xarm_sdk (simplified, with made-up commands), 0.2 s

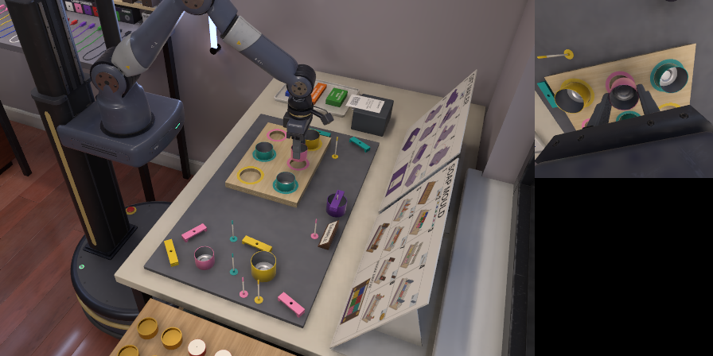R 578 101 95, 2 0 -100, 8 -100 0, 47. Base. Camera 915 -949 971, -29 69 -67, 92 38 0
arm.set_servo_cartesian([578.3, 100.8, 94.6, 179.7, -1.2, 4.7])
arm.set_gripper_position(361)
base.move(0.0, 0.0, 0.0)

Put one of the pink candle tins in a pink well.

arm.set_servo_cartesian([574.8, 109.4, 73.7, 179.9, -1.2, 4.7])
arm.set_gripper_position(330)
base.move(0.0, 0.1, 0.0)
